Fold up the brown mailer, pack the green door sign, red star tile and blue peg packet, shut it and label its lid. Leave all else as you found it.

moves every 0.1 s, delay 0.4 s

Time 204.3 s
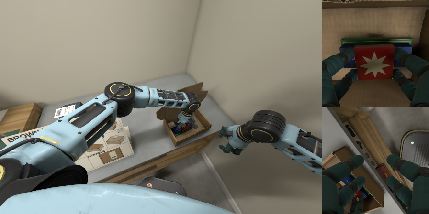C552 R574620293504599517480517404031t518476631i519524631m481524631r481476631e624571228 L535649329500600500408500461050t518531631i519466631m481467631r481533631e466568309

hold
hold
hold
L498500500
L497500500
hold
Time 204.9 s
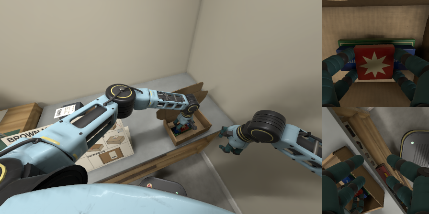C552 R574620293504599517480517404031t518476631i519524631m481524631r481476631e624571228 L535651329500600500408500461050t518531631i519466631m481467631r481533631e466569308

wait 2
L499499499t500492499i500513498m500513498r500487497
L499498499t500497500i500504500m500504500r500496500
Lt500501500i500499500m500499500r500501500
L499498499t500503500i500497500m500497500r500503500
L499498499t500505500i500495500m500495500r500505500
L499497499t500510500i500492500m500492500r500508500
L499492499t500507500i500495500m500494500
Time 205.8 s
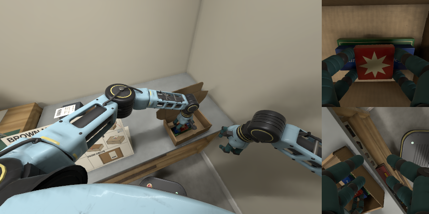C552 R574620293504599517480517404031t518476631i519524631m481524631r481476631e624571228 L534651330500600500408500461052t518532631i519465631m481466631r481533631e465569309

L499485499i500498500m500497500r500504500
L499476499
L499469498
L499466493e494480505
L499468486
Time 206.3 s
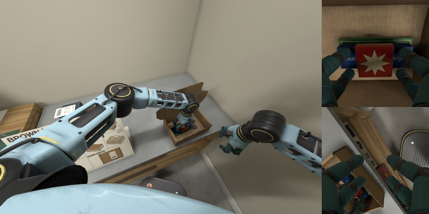C552 R574620293504599517480517404031t518476631i519524631m481524631r481476631e624571228 L534649330500600500408500461068t518541631i519458631m481459631r481541631e465568309

L500469482
L500472482
L499480487
hold
L499497498
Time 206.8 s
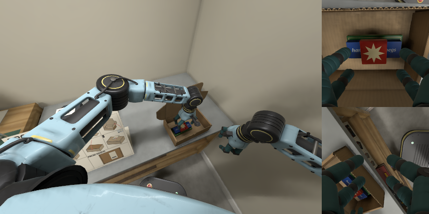C552 R574621293504599517480517404031t518476631i519524631m481524631r481476631e624572228 L534636327500600501408501461068t518542631i519458631m481459631r481542631e462562311

hold
hold
B500499501
B498494510
B494485527
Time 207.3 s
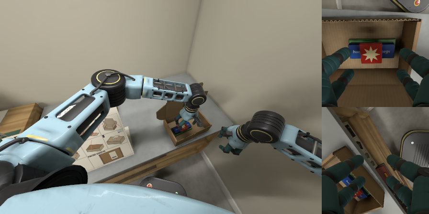C552 R574621293504599517480517404031t518476631i519524631m481524631r481476631e624572228 L535630323500600500408500461068t518542631i519458631m481459631r481542631e460558312

B491476544
B489469556
B488467560
B488469556
B491475546
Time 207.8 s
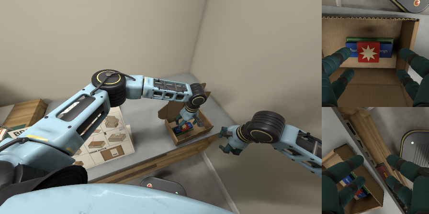C552 R574621292504599517480517404031t518476631i519524631m481524631r481476631e624571225 L535630322500600500408500461068t518542631i519458631m481459631r481542631e462558313

B494484530
hold
hold
L497499499
hold
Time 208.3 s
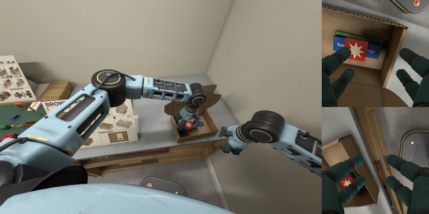C552 R573621293503598517480517404031t518476631i519524631m481524631r481476631e622572228 L534630323500600500408500461068t518542631i519458631m481459631r481542631e460558314

hold
hold
hold
hold
R506491520498499500500t500499500i500501500m500501500r500499500 L487495498506510497500t500497500i500502500m500502500r500498500
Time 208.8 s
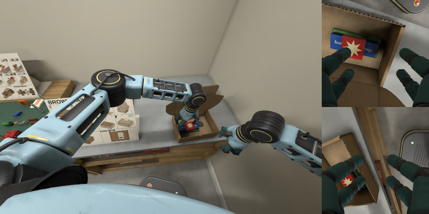C552 R574621292504599517480517404031t518476631i519524631m481524631r481476631e624572228 L535630323500600500408500461068t518542631i519458631m481459631r481542631e461558312

R514483539496498500500 L477490496512521494500t500488500i500512500m500512500r500489500
R519477554494497501500 L469487496517528493500t500488500
R519476557494497501500 L467486496517530492500t500488500i500512500m500512500r500488500
R519475557494496500500 L467486495517531493500t500495500i500510500m500505500r500490500
R519475557494496500500e482490551 L467486495517531493500t500495500i500505500m500505500r500494500e449484497
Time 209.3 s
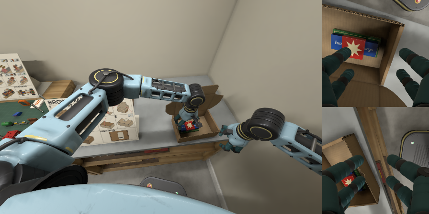C552 R575620296503599516481516403032t518476631i519524631m481525631r481476631e623572229 L532629323502600504406503467065t518540631i519459631m481459631r481541631e459557313

R520475557494497500500e483475551 L468486495517530493500t500499500i500501500m500502500r500498500
R520476557495497500500e481467550 L468487496517530492500t500495499i500506498m500508498r500494498
R516478559496498499500e473469550 L468487497517530492500t500498500i500503500m500503500r500498500
R509481559498498499500 L469487500517530493500t500496499i500507498m500506498r500493498
R499487553499499499500 L471488506517530493500t500501500i500500501m500500501r500501500
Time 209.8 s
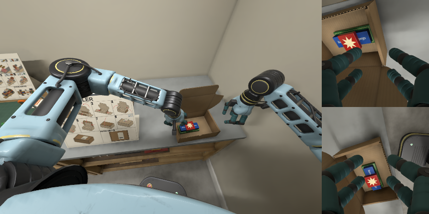C552 R585610321500600504486504401033t518475631i519525631m481525631r481475631e617576250 L519623322522594526403518516037t518526631i519473631m481472631r481526632e436550314

R492493545 L474489512517530493500r500501500
R488497537 L477490521518530492500m500498501
R489498531 L480490527517529492500i500499500
R492499520 L484491530515526493500
L488492529514523494500e490486490
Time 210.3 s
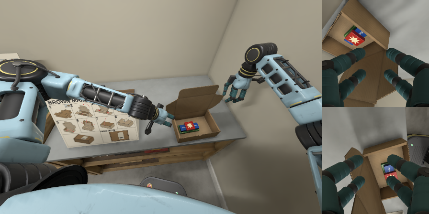C552 R589602347499600497489497401033t518475631i519525631m481525631r481475631e604563272 L507617323547582533424518563029t518523630i519478631m481477631r481522630e411547306

L491493527512520494500e499487497
L495495519509513496500e502491500
L498496510
hold
hold
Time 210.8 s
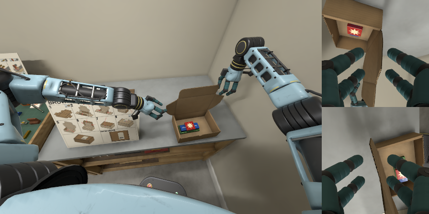C552 R586601357500600498489498401033t518475631i519525631m481525631r481475631e591558282 L500613334568568526459506591032t518524631i519476631m481476631r481524631e397544296

L500500498
hold
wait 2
R501499498 L501500497
R501499497 L502500497
hold
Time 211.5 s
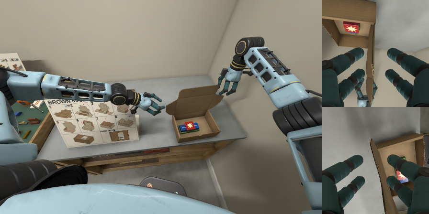C552 R586601357500600498489498401033t518475631i519525631m481525631r481475631e591558282 L499612338572564525466502594032t518524631i519476631m481476631r481524631e397541296

hold
hold
hold
R500510498t500501500i500499500m500499500r500501500 L509507501t500499500i500502499m500503499r500498500e509507509
R501520498 L517514504t500496499i500508498m500509498r500493498e515513515
R501528498500499500500 L523519506t500499500i500503500m500503499r500498500e520517519
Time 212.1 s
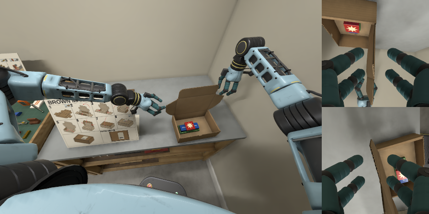C552 R586601357500600498489498401033t518475631i519525631m481525631r481475631e591558282 L499612338572565525466502594032t518524631i519476631m481476631r481524631e397541296

R501528499 L524519507t500495499i500508498m500508498r500492498
R501528498 L523519507t500499500i500501500m500501500r500499500
R500526498 L521518506t500500501i500497501m500496501r500503501
R500518497 L515512503t500502501
R500508498 Li500496501m500496501
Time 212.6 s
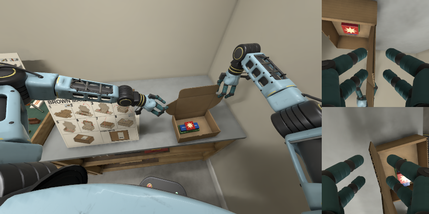C552 R587608357500600498489498401031t518476631i519524631m481525631r481476631e591561282 L505617340572565524467502594026t518522630i519481630m481481630r481520630e401545300

hold
hold
hold
L500500499
hold
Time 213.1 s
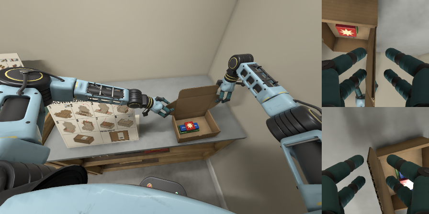C552 R587617357500600498490498401031t518476631i519524631m481524631r481476631e591565281 L512623342572565524466502594027t518522631i519479631m481479631r481522631e408551305

L500500499
L499500500
hold
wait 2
Rt500505500i500495500m500495500r500505500 Lt500495500i500504500m500504500r500496500
hold
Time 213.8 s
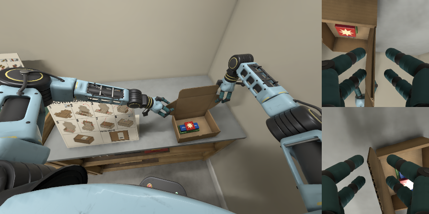C552 R587617357500600498490498401031t518476631i519524631m481524631r481476631e591565281 L511623342572565525466502594028t518522631i519478631m481478631r481522631e408551305

Rt500505500i500495500m500495500r500505500 Lt500495500i500504500m500504500r500496500
Rt500505500i500495500m500495500r500505500 Lt500495500i500504500m500504500r500496500
Rt500505500i500495500m500495500r500505500 Lt500495500i500504500m500504500r500496500
Rt500505500i500495500m500495500r500505500 Lt500495500i500504500m500504500r500496500
Rt500505500i500495500m500495500r500505500 Lt500495500i500504500m500504500r500496500
Rt500505500i500495500m500495500r500505500 Lt500495500i500504500m500504500r500496500
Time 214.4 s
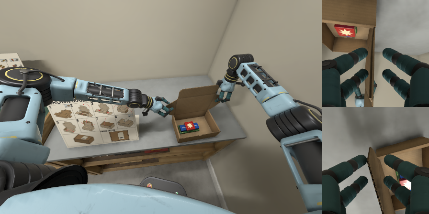C552 R587617357500600498490498401022t518481631i519519631m481520631r481481631e591565281 L511623343572565525466502594020t518517631i519482631m481482631r481519631e408551305

Rt500499500i500495500m500495500r500505500 Lt500495500i500504500m500504500r500496500
Rt500499500i500495500m500500499r500505500 Lt500495500i500504500m500504500r500496500
Ri500495500m500501500r500505500 Lt500496500i500504500m500505500r500496500
Ri500495500r500505500 Lt501500500i500499500m500500501r500496500
Rt500503499i500497499m500496499r500503499 Lt500501500i500499500m500499500r500496500
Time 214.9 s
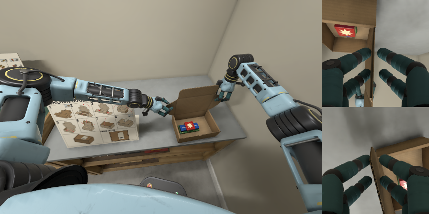C552 R587617357500600498490498401008t518488631i519512631m481514631r481488631e591565281 L511623343572565525466502594006t518509631i519487631m481487631r481513631e408551305

Rt500508496i500491495m500488495r500508495 Lt500499499i500501499m500502499
Rt500512495i500485492m500482492r500514492 Lt500493497i500509497m500510496r500494497
Rt500512495i500485491m500481491r500515491 Lt500489495i500516493m500517492r500488493
Lt500486493i500520490m500520490r500483490
R500499497r500514492
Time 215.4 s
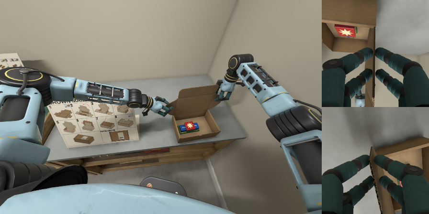C552 R587617357500600498490498401003t518487631i519506631m481513631r481494631e591565281 L511623343572565525466502594002t519507631i519489631m481489632r481507631e408551305

R500499496 Lt500488494i500518491
R500499496
R500499496
R500499496 L500499498
R500499495
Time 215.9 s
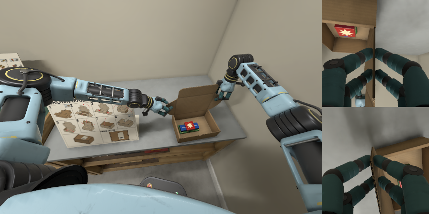C552 R587617357500600498490498401000t518490630i519504629m481510630r481496629e591565281 L511623343572565525466502594000t519505630i519491630m481491631r481505630e408551305

hold
R500499495
R500499496500501500500
hold
hold
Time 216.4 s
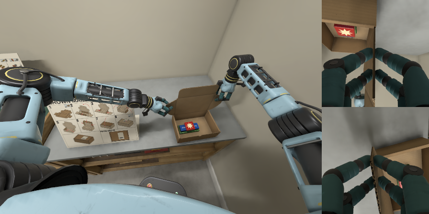C552 R587617356500600498490498401000t518490630i519504629m481510630r481496629e593566280 L511623343572565525466502594000t519505630i519491630m481492631r481505630e408551305

hold
hold
hold
L500499497
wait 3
R499499494502508500500 L503501491502492501500
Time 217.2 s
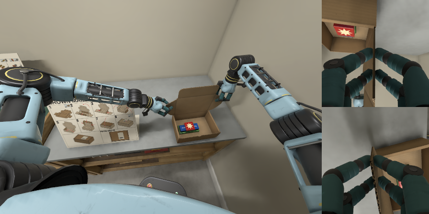C552 R587617355500600498489498401000t518490630i519504629m481510630r481496629e594566279 L511623343572565525466502594000t519505630i519491630m481492631r481505630e408551305

R499499490504516501500 L505501485504483501500
R499500486505523501500 L506500484506475501500r500485492
R498500484506527502500 L508500485507470500500
R497502483506529503500 L511501484508467499500
R496502483506531504500e519510480 L513501484508465498500
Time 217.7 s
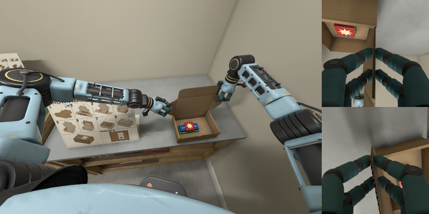C552 R587617354500600499487499401000t518490630i519504629m481510630r481496629e594567278 L512624341572565526465502594000t519505630i519491630m481492631r481505630e407554304

R495503483506531505500e517509481 L515502484509465497500
R493503484506531505500 L516503485509465496500
R492503485506531506500 L516504486509466496500
R491503486506531507500 L517504488508466495500i500518491m500516492e567535496
R491503487506530508500 L517504489509466495500e569530491
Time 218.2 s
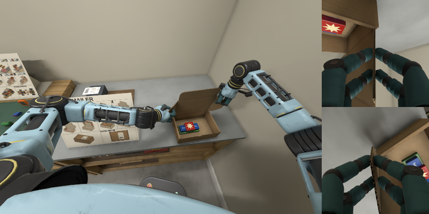C552 R586618349499600508449507414000t519490630i519503629m481510630r481496629e604572270 L514624335552562559429493570000t519505630i519491630m481492630r481506630e411575302

R490503488505530508500 L518504490509466495500e569525485
R490504488507530509500 L517506491510467494500e568521479
R490507485510530511500 L518508490513467493500
R492509483513526511500 L516510489517472494500
R495511483515516509500 L511512488519482497500
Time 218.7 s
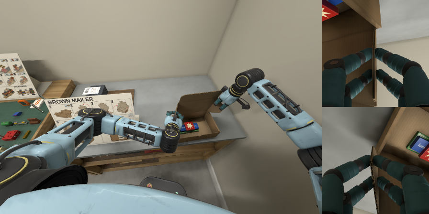C552 R584619343498598519414508449000t519490630i519503629m481509630r481495630e610576260 L520625331517551585403492523000t519505630i519491630m481493630r481507630e437592301

R498512484517506506500m500486493r500517491 L505513487518493500500
R500513485517501504500 L502513488517499502500
R500513486517500504500 L501514490517501503500i500519490r500482490
R501514487517499504500 L501514491518501503500e512511478
R500512488515499503500 L501513493515501503500e510512477
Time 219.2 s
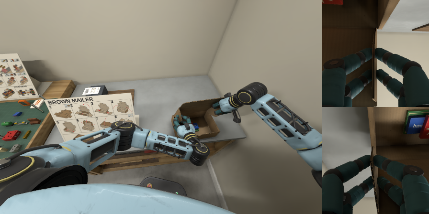C552 R580623337495593536401499489000t519490630i519503629m481508630r481495630e615580248 L526629328479532593403502477000t519505630i519491630m481493630r481507630e463600291

R499508492 L501508495509501502500
hold
R498501499501499500500r500516492 Lr500484491
hold
L499500499500500500500
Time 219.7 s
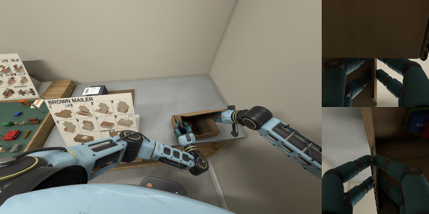C552 R581628332490580559401496489000t519490630i519504629m481509630r481495630e621578231 L527635324477505597403504477000t519505630i519491630m481493630r481507630e469604282

Lr500482490
R499499499t500506498i500491496m500491496r500510495
R499497498500498498500t500501499i500499499m500499499r500502499
R500493495501497497500t500498500i500502500m500502500r500498500
R502486490501497497500t500496500i500504500m500504500r500496500
R503480485500497497500t500492500i500511500m500508500r500490500
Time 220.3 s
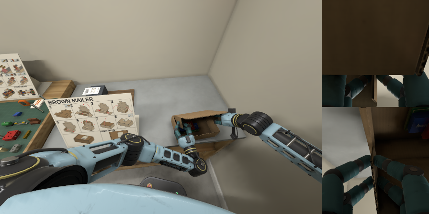C552 R581629331489578562401496489000t519490630i519504629m481508630r481494630e621578229 L527636323477502597403504477000t519505630i519491630m481493630r481507630e470605281

R504477482500497498500t500479500i500524501m500520501r500476499
R511479486500498498500t500482501i500524501m500520501r500478500
R530484495
R543486503498496497500m500508500
R542478507494487491500
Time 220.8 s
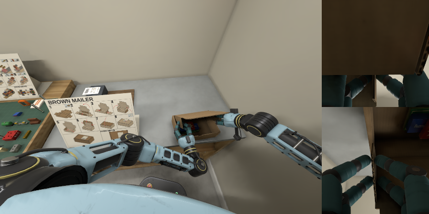C552 R582625328490578562401499485007t519485630i519509630m481512630r481489630e623574227 L527636323477502597403504477000t519505630i519491630m481493631r481506630e470605280

R529469505491477485500r500499501
R512461502488470481500
R500459500487467479500
R492460499487465478500
R483463498488464479500 Lr500483491
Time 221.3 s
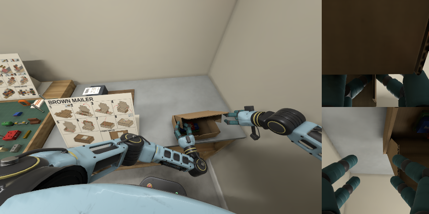C552 R595617326490580560402503478048t519467631i519532631m481532631r481467630e626564222 L527636323478502597403504477000t519505630i519491630m481493631r481506630e470605281

R469469497491463480500
R456474497493462482500
R446479496495461484500
R440483496496462486500
R438489498498466488500
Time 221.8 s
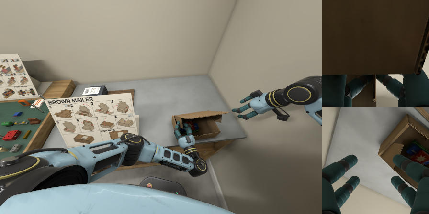C552 R596601326491592539430522432049t519467631i519532631m481533631r481467631e624566234 L527636323477502597403504477000t519505630i519491630m481493631r481506630e470605281

R437496502499472491500
R438504507499478494500
R439510510500483496500
R439513511501486497500
R447514507502489497500
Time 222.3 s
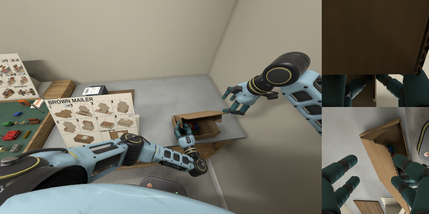C552 R574592324495596527485526405049t519467631i519532631m481533631r481467631e618569253 L527636323477502597403504477000t519505630i519491630m481493631r481506630e470605280

R468514498502493499500
R488514488504497500500
R501514481506499502500
R504513479509500502500
R503514480511500502500
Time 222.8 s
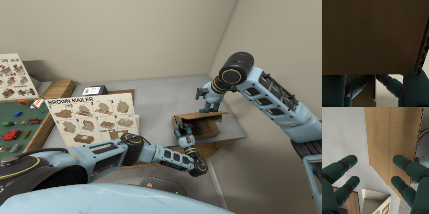C552 R547596328496597526514526404049t519467631i519532631m481533631r481467631e604571270 L527636323477502597403504477000t519505630i519491630m481493631r481506630e470605280

R502517482511500502500i500501501
R501520485512500502500i500502501m500503501
R501523488512500502500i500504501m500505501 Lr500485492
R500525492512500502500m500506501
R500523495510500502500i500507501m500507501
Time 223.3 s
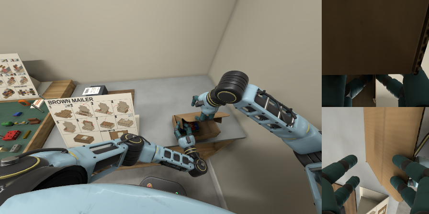C552 R545602322494593536516536408048t519467631i519531630m481531631r481467631e608575263 L527636323478502597403504477000t519505630i519491630m481492631r481506630e470605280

R499515497m500508501
R499508498503500501500i500508501m500509501
Ri500508501
R499502500i500508501m500507501
Rm500506501
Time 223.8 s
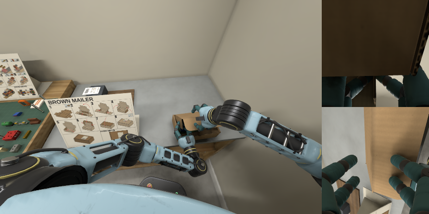C552 R546611318491585552514553416046t519467631i519529631m481529630r481467631e614579251 L527636323478501597403504478000t519505631i519491630m481492630r481506630e470605280

hold
hold
Rm500503500 L500499499i500518491m500515493r500486494
Rm500502500 L500499496500501500500t500495497i500508496m500507497r500494497e497504497
Ri500503500 L501499489500506500500t500501500i500499500m500499500r500501500e489508497
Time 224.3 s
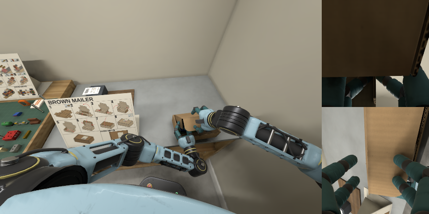C552 R545612318490584554514555418050t519467631i519534631m481535631r481467631e615580249 L527636323477502597403504477000t519505631i519491630m481492630r481506630e470605280

Rm500501500 L501498482500512500500t500503500i500497500m500497500r500502500e480511497
Ri500501500m500499500 L502498476500516500500t500504500i500496500m500495500r500504500e474512497
Rm500498500 L502499475500517501500t500513500i500488500m500488500r500512500e473512496
Ri500499500m500497500 L502500475500517501500t500514499i500491500m500491500r500514499e473511496
Rm500497500 L497500476500517501500r500512499e470510496
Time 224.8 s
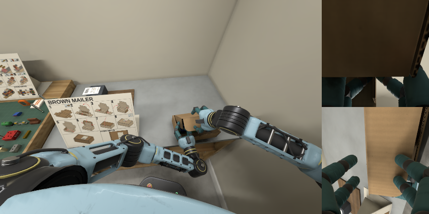C552 R546612317490584554514555417052t519467631i519536632m481537631r481467631e615580249 L528636322479502598402503479000t519506631i519491631m481492631r481507630e469606279

Ri500498500m500497500 L477501481501513501500t500503500i500498500m500497500r500504500e454512494
Ri500498500m500497500 L455500487500508500500t500499501r500499501e438512489
Ri500498500 L444496493493501499500e434510483
Ri500498500 L447491497485494497500e444507476
L462486502476487496500e469509467
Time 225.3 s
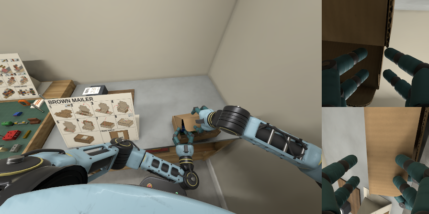C552 R546612318490584554514555418052t519467631i519536631m481535631r481467631e615580250 L529635312505503600400503505025t519521630i519481631m481481631r481521630e457611279

L477485508469482495500e494512462
Rm500501500 L486489521464483494500e509510473
L489496535462487493500
L490504549463495491500
Rm500502500 L491510558466501489500
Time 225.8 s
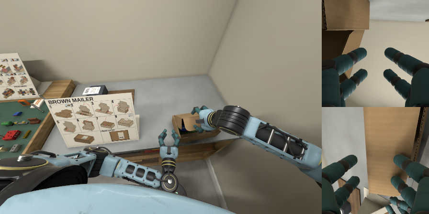C552 R546612318491584554514555418050t519467631i519533631m481532631r481467631e616580250 L510633309506519598400506505025t519520631i519480631m481480631r481521631e433615271

L493513563471504486500
L495516564474505485500
L500518563476506482500
Rm500502500 L507521560476508479500
L520523551478510473500
